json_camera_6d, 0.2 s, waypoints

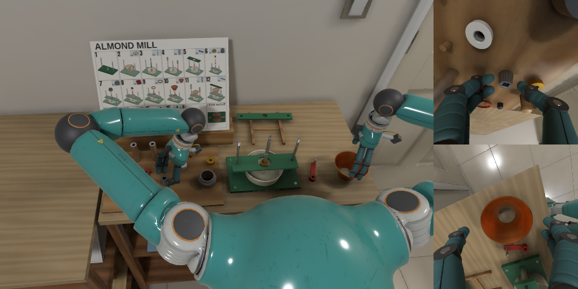R 441 40 1018, -3 64 77, -25 74 -62, 126, tips 0 -73 146, 12 71 146, -12 71 146. L -164 101 1017, -42 71 57, 43 70 -57, 38, tips 0 28 146, 12 -27 147, -12 -27 147. Base. Camera 890, 2 -64 -77
{"right": {"position": [0.441, 0.040, 1.018], "rotation": [0.967, 0.212, -0.142, -0.254, 0.740, -0.623], "gripper": 0.126, "thumb": [0.000, -0.073, 0.146], "index": [0.012, 0.071, 0.146], "middle": [-0.012, 0.071, 0.146]}, "left": {"position": [-0.164, 0.101, 1.017], "rotation": [0.803, -0.004, 0.596, 0.425, 0.704, -0.569], "gripper": 0.038, "thumb": [0.000, 0.028, 0.146], "index": [0.012, -0.027, 0.147], "middle": [-0.012, -0.027, 0.147]}, "base": [0.000, 0.000, 0.000]}

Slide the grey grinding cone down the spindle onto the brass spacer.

{"right": {"position": [0.441, 0.040, 1.018], "rotation": [0.967, 0.212, -0.141, -0.254, 0.740, -0.622], "gripper": 0.126, "thumb": [0.000, -0.072, 0.146], "index": [0.012, 0.071, 0.146], "middle": [-0.012, 0.071, 0.146]}, "left": {"position": [-0.164, 0.105, 1.023], "rotation": [0.804, -0.005, 0.595, 0.425, 0.704, -0.569], "gripper": 0.038, "thumb": [0.000, 0.028, 0.146], "index": [0.012, -0.027, 0.147], "middle": [-0.012, -0.027, 0.147]}, "base": [0.000, 0.000, 0.000]}
